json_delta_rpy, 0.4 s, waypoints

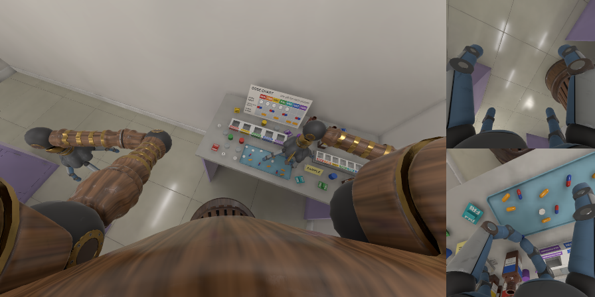R 396 -392 57, -1 0 -100, 100 -2 -1, 2, tips 0 -10 163, 131 0 169, 0 12 163, -138 0 165. L 437 651 72, 0 0 -100, 69 -73 0, 195, tips 0 110 179, 110 0 179, 0 -110 179, -110 0 179. Camera 98 -6 841, 44 -3 -90, -8 -100 0

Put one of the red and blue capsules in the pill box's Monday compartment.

{"right": {"position": {"x": -9.9, "y": -106.2, "z": 40.1}, "rotation": {"roll": 0.2, "pitch": -0.1, "yaw": 5.6}, "grip": 0.00, "thumb": {"thumb_x": 0.0, "thumb_y": 1.3, "thumb_z": -0.9}, "middle": {"middle_x": 0.0, "middle_y": -2.8, "middle_z": -2.0}, "ring": {"ring_x": -0.9, "ring_y": 0.0, "ring_z": -0.5}}, "left": {"position": {"x": -0.2, "y": -0.4, "z": 0.0}}}
